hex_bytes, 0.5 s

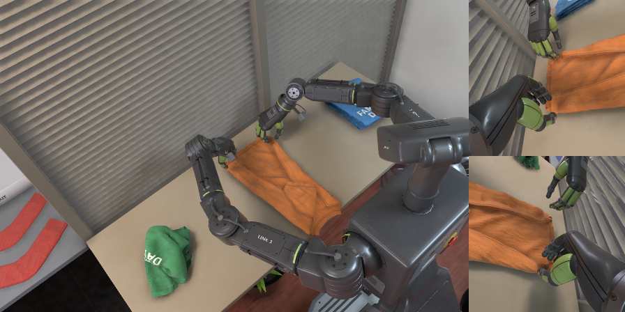R -5 1240 1016, 1 100 0, -96 1 -28, 23, tips 15 28 124, 21 65 125, 4 66 125, -12 67 122, -27 69 110. L -162 1219 905, 4 100 -2, -46 0 -89, 26, tips 15 -27 124, 21 -67 125, 4 -68 125, -13 -68 121, -28 -70 109. Base. Camera 1290, -9 79 60, 99 12 0

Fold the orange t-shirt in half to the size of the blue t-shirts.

8398099628037F270FC4480080080080080080080080080080080080080080080084786583D7F477FA83E2880B7687E47F38467FA8008257F380080F8007FE811800800800800
